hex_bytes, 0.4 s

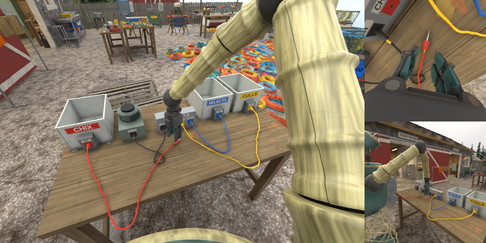R -43 581 579, 1 100 -1, 76 -1 -64, 40. Base. Head -11 40. Camera 1489, 0 64 77, 100 0 0

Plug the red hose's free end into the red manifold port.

7DF7E4A4C7FE7FF764B82800800800800800
